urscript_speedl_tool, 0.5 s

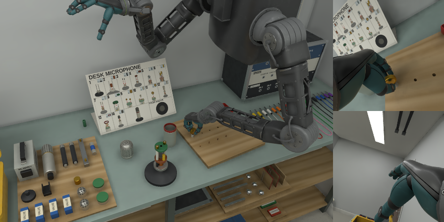R -251 380 926, -57 57 -59, -59 -79 -19, 96, tips 15 -12 123, 21 106 124, 4 106 125, -13 107 122. L 145 953 1059, -4 100 4, 68 5 -73, 19, tips 15 -30 124, 24 -64 125, 6 -64 125, -10 -41 66. Base. Camera 1009, 1 62 78, 100 -2 0

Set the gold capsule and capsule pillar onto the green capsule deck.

speedl(in_tool([0.000, 0.000, 0.000, 0.00, 0.00, 0.00]), a=5) # right
rq_move(0) # right
set_thumb([0.000, 0.000, 0.000]) # right
set_index([0.000, 0.000, 0.000]) # right
set_middle([0.000, 0.000, 0.000]) # right
set_ring([0.000, 0.000, 0.000]) # right
speedl(in_tool([0.000, 0.000, 0.000, 0.00, 0.00, 0.00]), a=5) # left
rq_move(245) # left
set_thumb([0.000, -0.015, 0.000]) # left
set_index([0.000, 0.017, 0.000]) # left
set_middle([0.002, 0.021, 0.000]) # left
set_ring([0.000, 0.000, 0.000]) # left
set_base([0.000, 0.000, 0.000])
